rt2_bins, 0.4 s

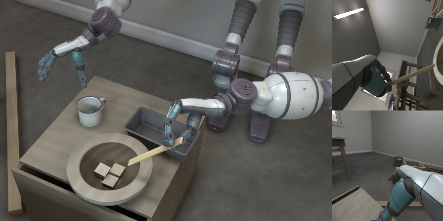R 541 -618 521, 50 0 -87, 29 -94 16, 119, tips 21 -14 152, 30 130 153, 6 130 154. L 779 -150 648, 91 -15 -38, -12 79 -61, 0, tips 22 -47 153, 30 -67 154, 5 -66 154. Camera 1464 14 1483, -68 -18 -71, -31 95 5

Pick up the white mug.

0 113 139 109 137 112 87 0 128 128 128 128 128 128 128 128 128 128 128 128 128 128 128 255 128 128 128 128 128 128 128 128 128
